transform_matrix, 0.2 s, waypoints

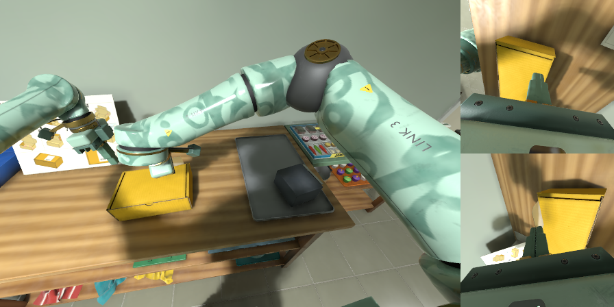R 540 97 189, 63 7 -78, -77 -11 -63, 0. L 597 273 166, -10 -14 -98, 99 -3 -10, 0. Base. Head -13 42. Camera 173 -18 517, 72 -16 -68, -22 -98 0
right matrix: 0.126 -0.770 0.625 0.540 -0.992 -0.106 0.070 0.097 0.012 -0.629 -0.777 0.189; gripper: 0.000
left matrix: 0.020 0.994 -0.104 0.597 0.989 -0.035 -0.142 0.273 -0.145 -0.100 -0.984 0.166; gripper: 0.000
base: 0.000 0.000 0.000
head: -0.219 0.742

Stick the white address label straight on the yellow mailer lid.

right matrix: -0.022 -0.733 0.680 0.547 -1.000 0.019 -0.011 0.146 -0.005 -0.680 -0.733 0.188
left matrix: 0.019 0.994 -0.104 0.597 0.989 -0.034 -0.143 0.273 -0.145 -0.100 -0.984 0.166
